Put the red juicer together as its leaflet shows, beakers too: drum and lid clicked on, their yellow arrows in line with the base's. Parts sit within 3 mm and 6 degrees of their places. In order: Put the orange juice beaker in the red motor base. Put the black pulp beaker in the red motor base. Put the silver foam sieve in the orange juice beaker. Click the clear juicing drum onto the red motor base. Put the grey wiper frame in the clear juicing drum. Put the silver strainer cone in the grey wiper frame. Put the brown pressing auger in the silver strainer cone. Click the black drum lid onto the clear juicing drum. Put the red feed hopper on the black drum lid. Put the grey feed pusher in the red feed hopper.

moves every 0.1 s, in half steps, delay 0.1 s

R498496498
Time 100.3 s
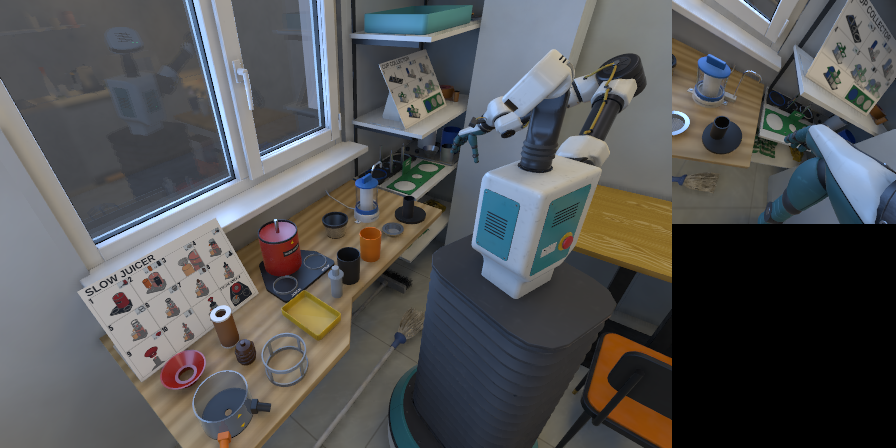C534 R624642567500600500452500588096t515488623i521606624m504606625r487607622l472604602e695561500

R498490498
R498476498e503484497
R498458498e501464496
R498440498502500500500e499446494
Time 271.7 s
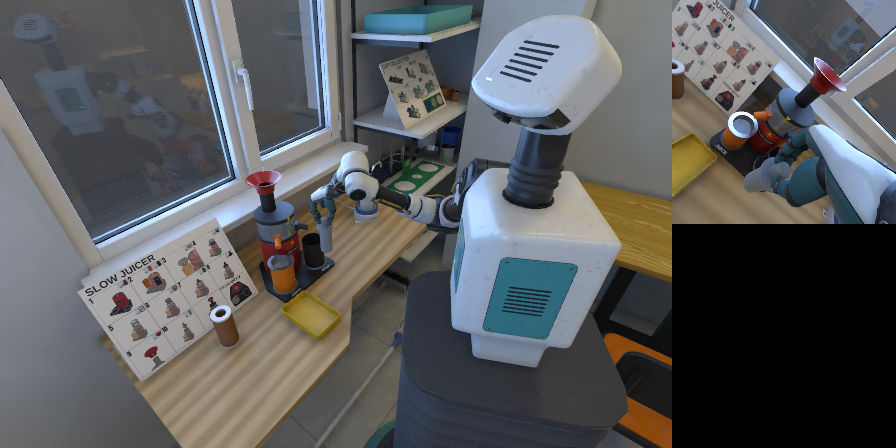C534 R487649480500600500414500550016t515530624i524561626m506562626r490543556l478542551e577642467

R468406569
R466406568
R466406568
R466406568
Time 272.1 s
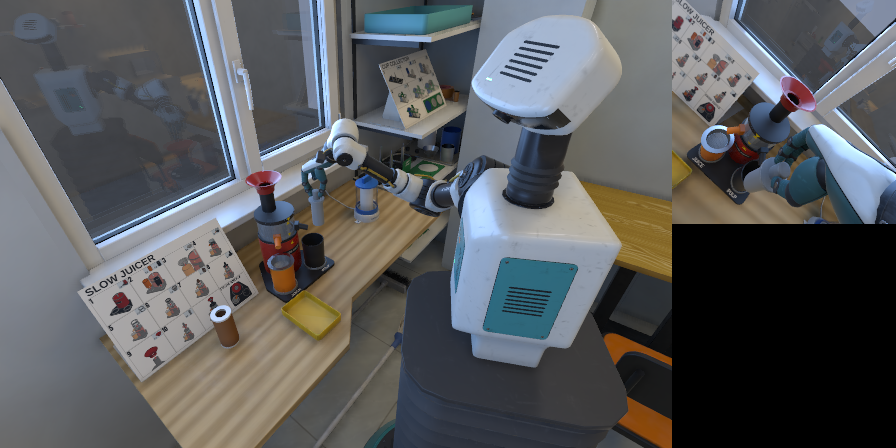C534 R481632494500600500413500550016t515530624i524561626m506562626r490543556l478542551e565632474

R467408566
R465406566
R461406563
R456406560
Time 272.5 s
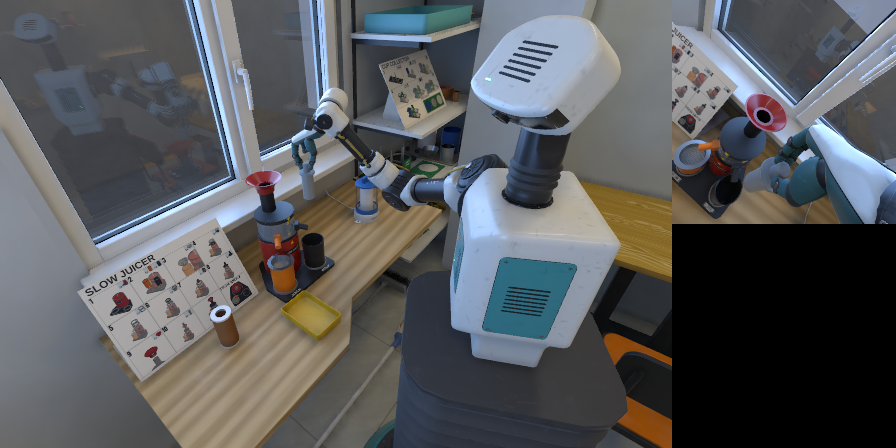C534 R474614507500600499413500550016t515530624i524561626m506562626r490543556l478542551e544624472

R451410555
R444412547
R430420527
R417434504
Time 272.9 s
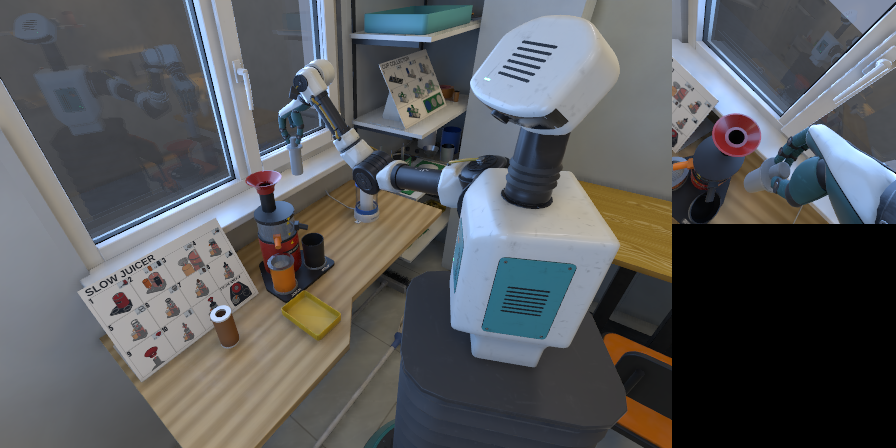C534 R464597519500600499413501550016t515530624i524561626m506562626r490543556l478542551e524604467

R409464467
R409494441
R417522430504502499500
R432536438
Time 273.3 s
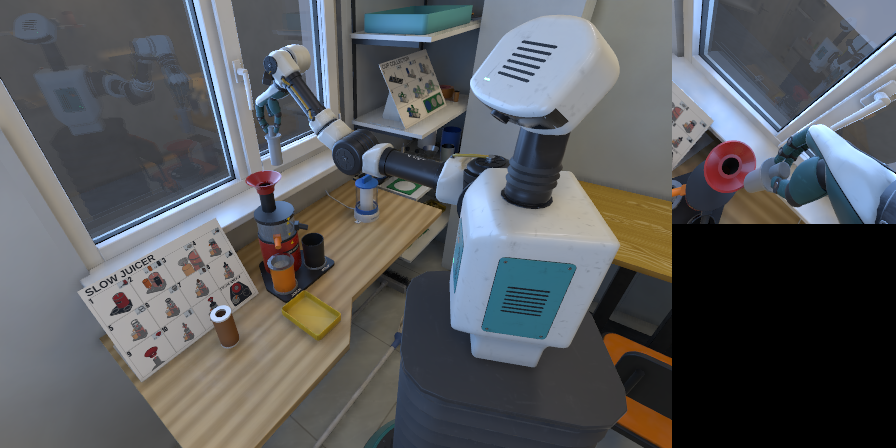C534 R450589517500600499413501550016t515530624i524561626m506562626r490543556l478542551e512587457

R460548460
R486554482502502500500
R501540496
hold
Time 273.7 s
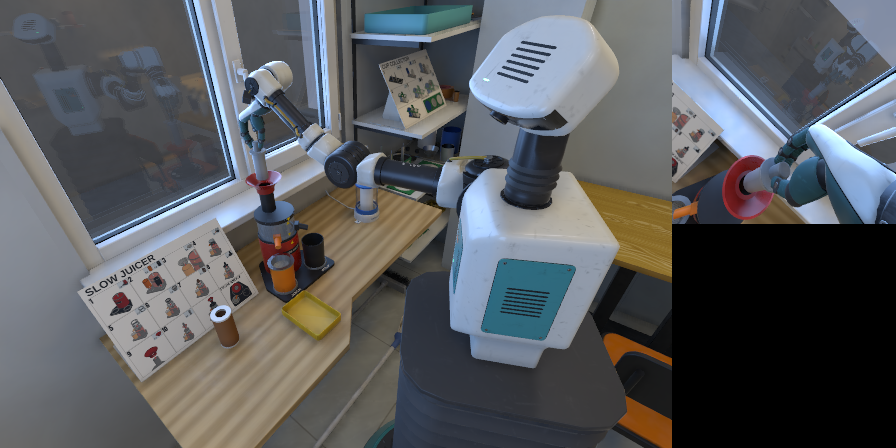C534 R438598507501600501414500550016t515530624i524561626m506562626r490543556l478542551e508593451

hold
hold
hold
hold
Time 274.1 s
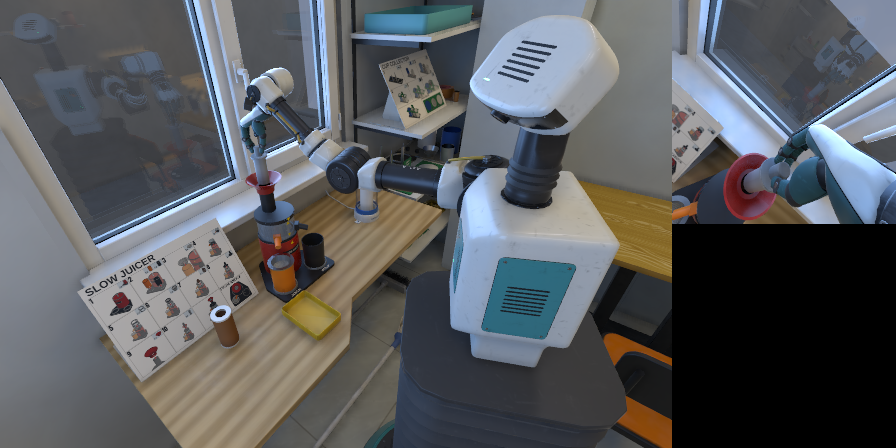C534 R438601507501600501414500551016t515530624i524561626m506562626r490543556l478542551e508596451

hold
R505494497
hold
R505496497i499492498
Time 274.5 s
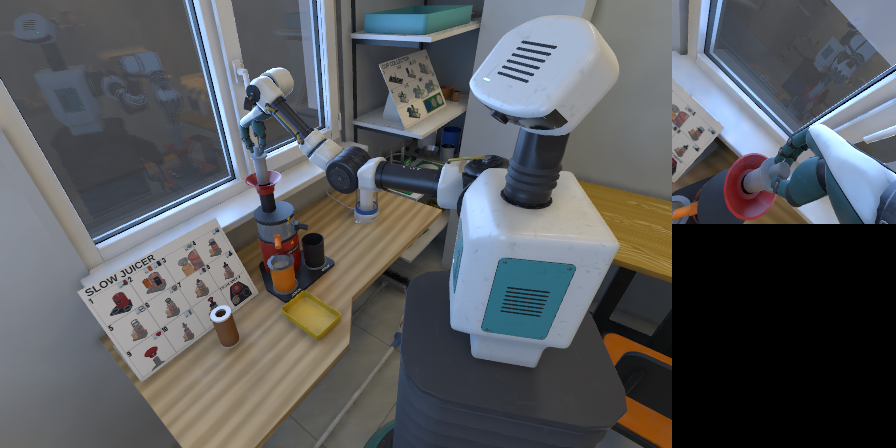C534 R438601507501600501414500551016t515530624i524561626m506562626r490543556l478542551e508596451

hold
R503496497
hold
R503500497
R503512497500500502500
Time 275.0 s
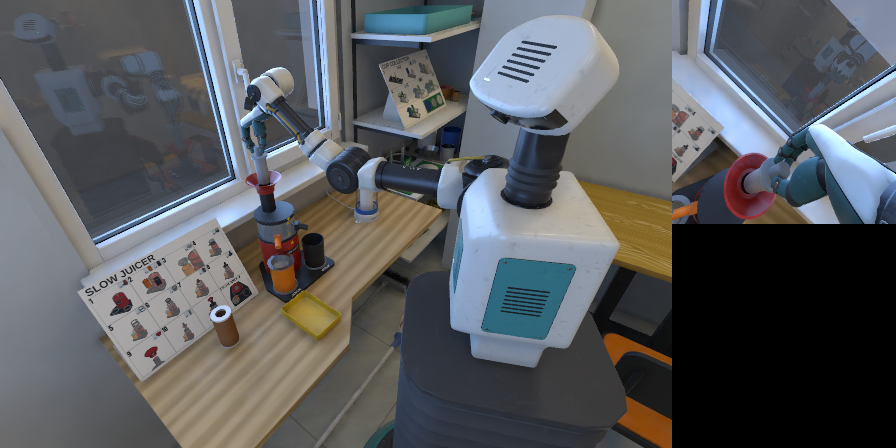C534 R438601507501600501414500551016t515530624i524560626m507562626r490543556l478542551e509596451

R503524497
R503528497
R503534497
R503544497
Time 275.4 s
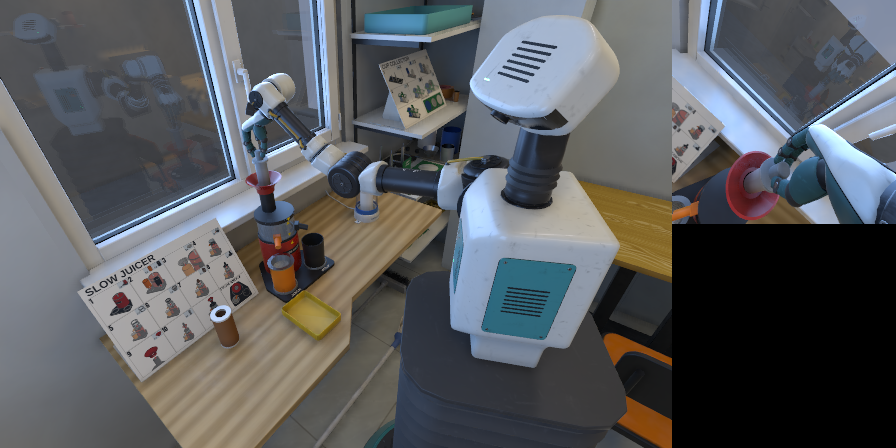C534 R439604507500600501414500551016t515530624i524560626m507562626r490543556l478542551e510600452

R503556497
R503560497
R502558498
R501550496
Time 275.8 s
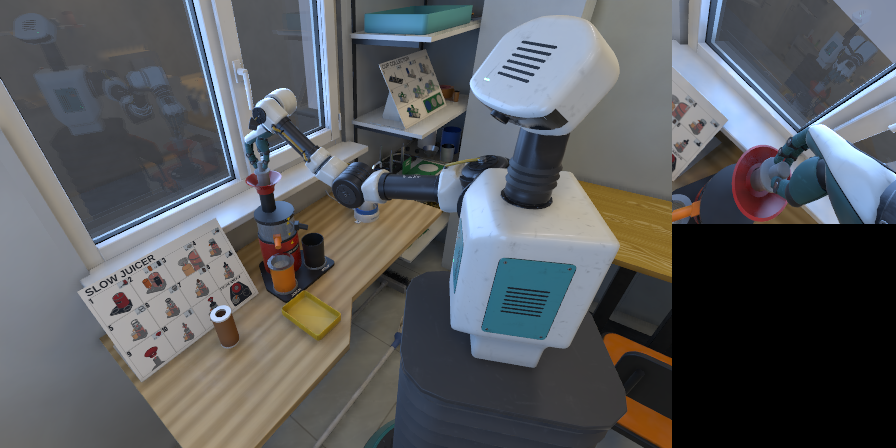C534 R439616507500600501414500551016t515530624i524560626m507562626r490543556l478542551e512609452

R501540496
R503528497
R503518497
hold
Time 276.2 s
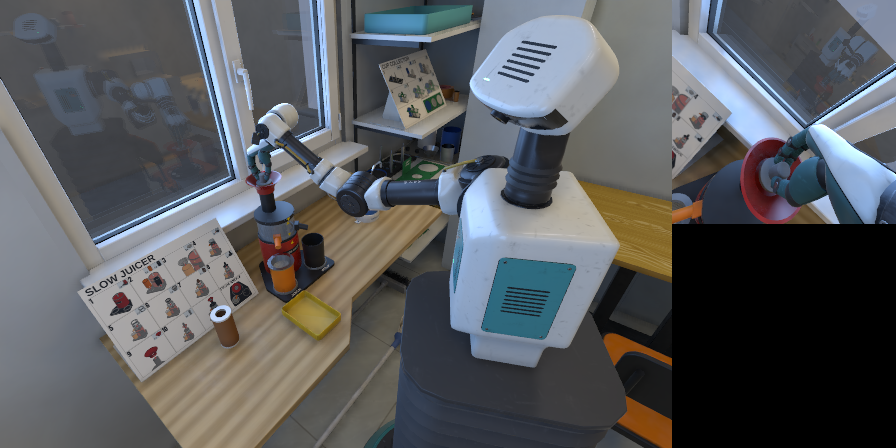C534 R439625507500600500414500551016t515530624i524560626m507562626r490543556l478542551e514615452

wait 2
Rt501509498i499496498m500496498
Rt500501500i500499500m500499500
Rt500498500i500502500m500502500
Rt500496500i500504500m500504500
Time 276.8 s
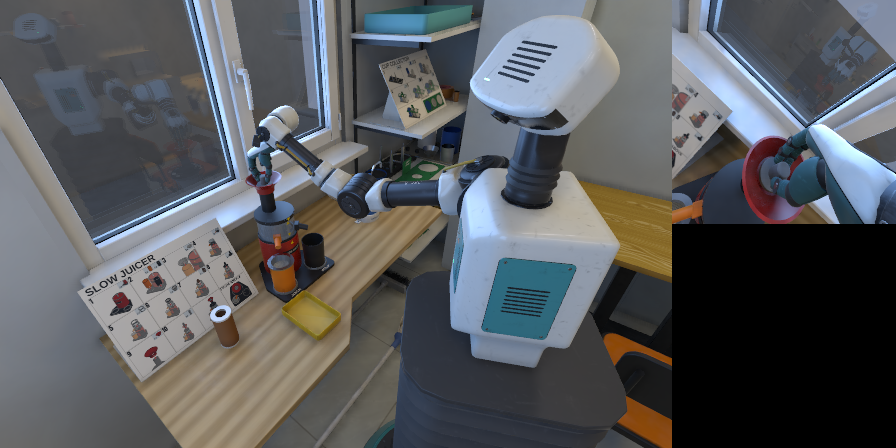C534 R439626507500600501414500551017t516529625i525561626m507562626r490543556l478542551e515616452

Rt500492499i500512499m500509499r500499502l500499501
Rt500490500i499513500m500510500r500498504l500498504
Rt500495500i499508500m500507500r500499503l501497504
Ri499502500m500502500r500499506l501499505
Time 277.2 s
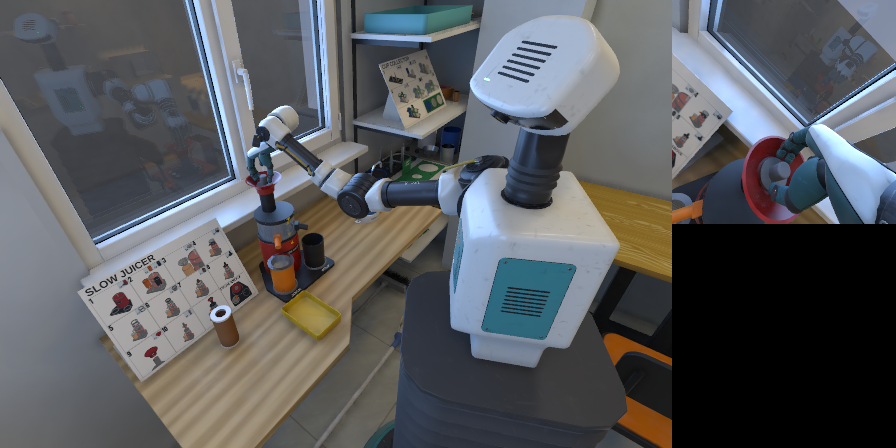C534 R439626507500600500414500551035t515521624i524572626m507571625r490542558l478541552e515615452

R502478498
R502448498r500500504l500500503
R508420490t500489500i500511500m500511500r500500502
R518412473t500484500i500515500m500516500r500500502l500500502
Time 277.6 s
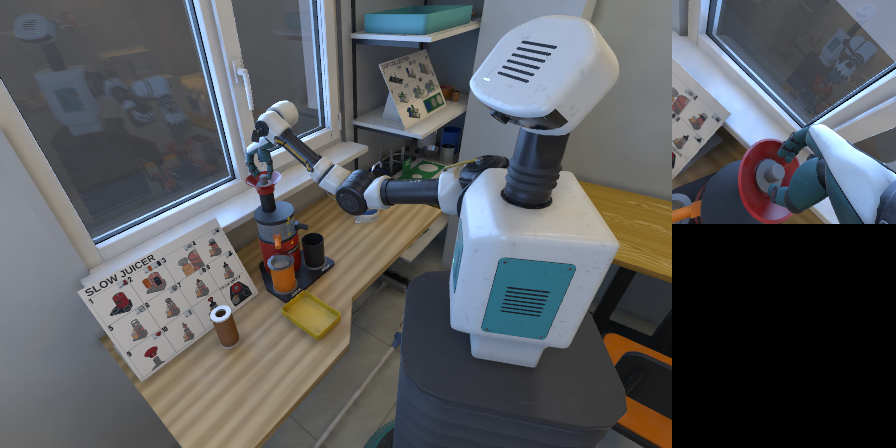C534 R439621507500600500414500551040t515519624i523575626m507574625r490541564l478539558e514613452

R530428456501500504500l501500501
R542454440504498509500l501500501
R553480428506496512500
R562490417507496514500
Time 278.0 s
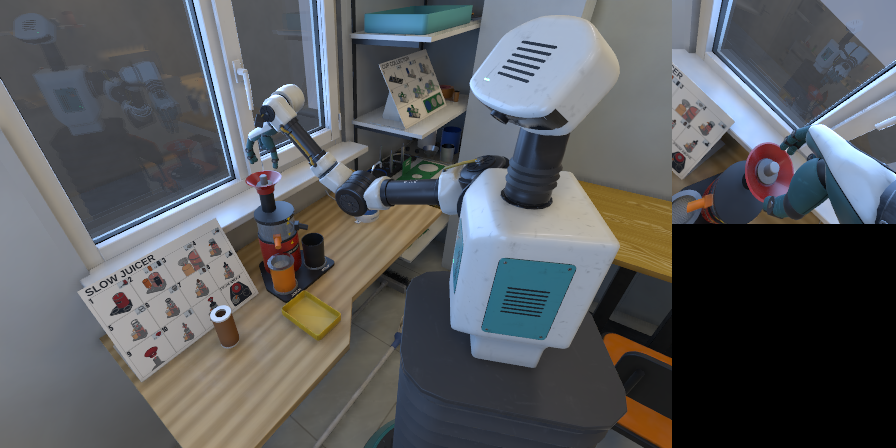C534 R444609499496600503414495550069t515504624i523589626m507589625r490541566l479539559e514614452

R568494409507498514500
R566496408508498512500
R557496419504498509500
R537498447503498505500
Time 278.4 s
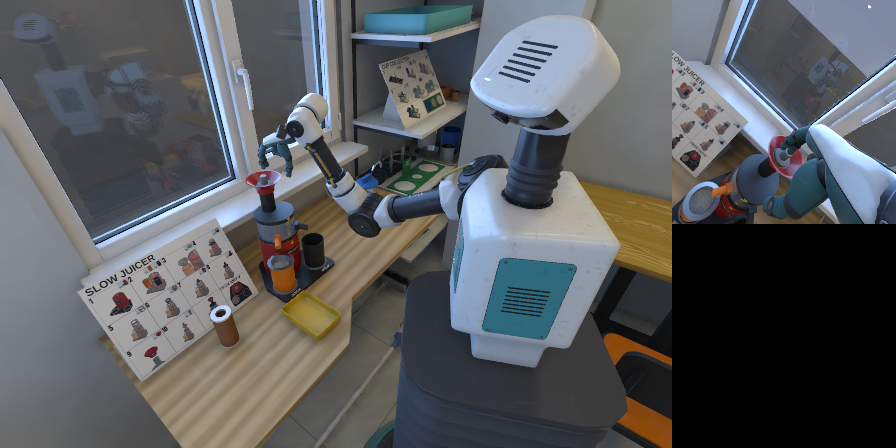C534 R456608483486599508414484549070t515504624i523589626m507589625r490541566l479539560e521629449

R518498475
hold
R500498498498498500500
hold
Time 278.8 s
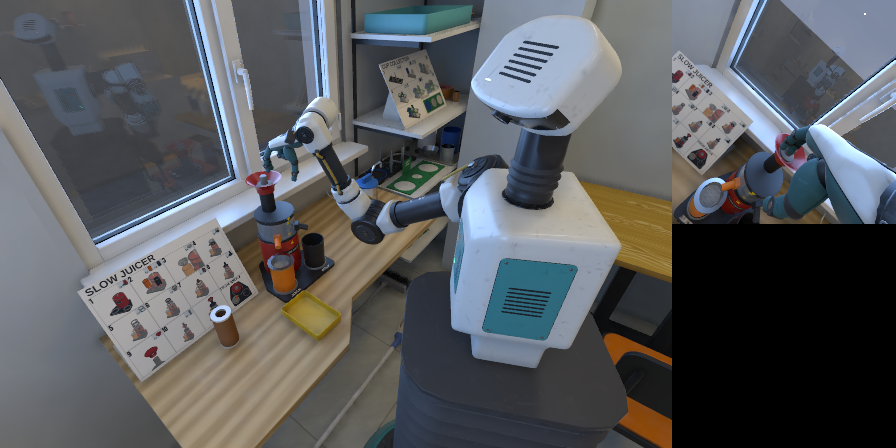C534 R460608479485598509414483548070t515504624i523589626m507589625r490541566l479539560e522634447

hold
hold
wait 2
R499496496
hold
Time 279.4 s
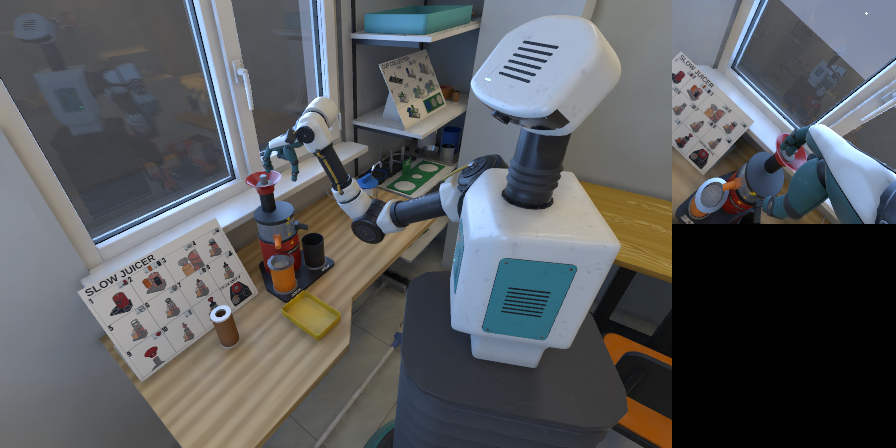C534 R460608479485599508414483548070t515504624i523589626m507589625r490541566l479539560e523634447

hold
hold
hold
hold
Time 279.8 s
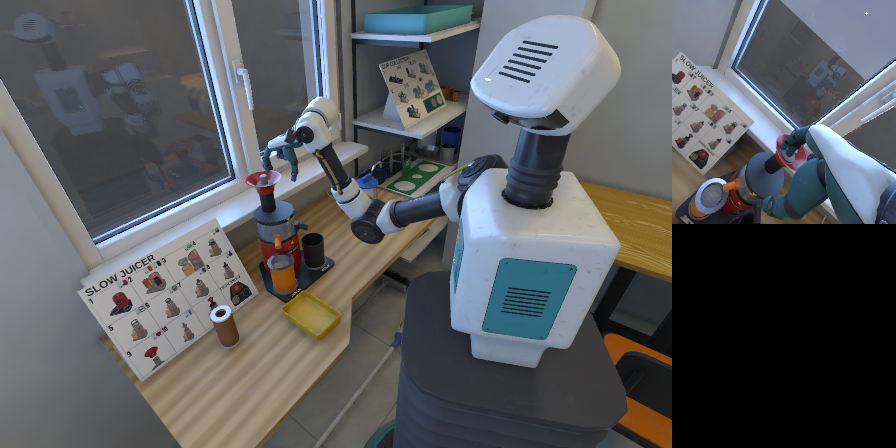C534 R459608478485599508414483547070t515504624i523589626m507589625r490541566l479539560e523633447

hold
hold
hold
hold
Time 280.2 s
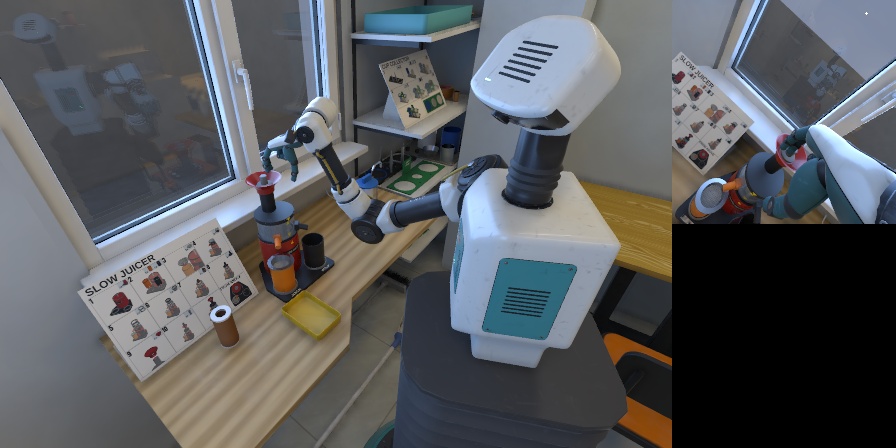C534 R459608478485599508414483547070t515504624i523589626m507589625r490541566l479539560e523633447

done
